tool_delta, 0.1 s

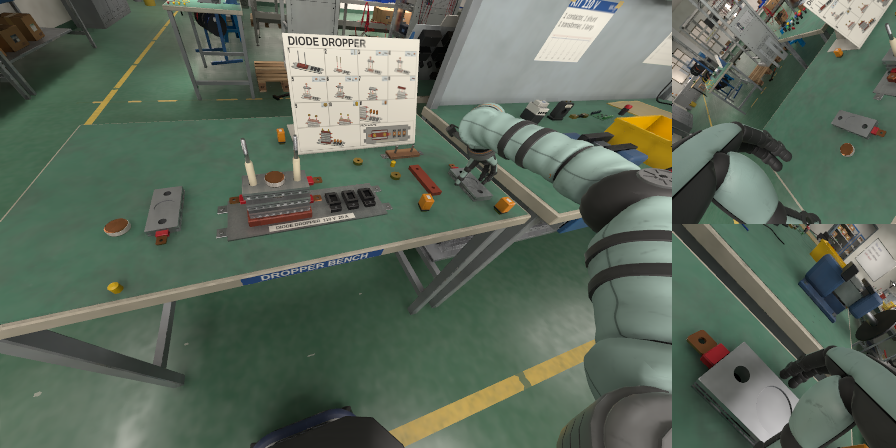R 431 378 521, 0 100 0, 97 0 24, 75, tips 13 -5 104, 20 83 105, 5 83 106. L -449 76 108, 0 100 0, 8 0 -100, 54, tips 13 -6 104, 20 -72 105, 5 -72 105. Base. Camera 397, 7 76 65, 100 -9 0

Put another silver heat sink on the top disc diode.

R500500504500500500499t500500500i500500500m500500500 L500500500t500500500i500500500m500500500 B500500500
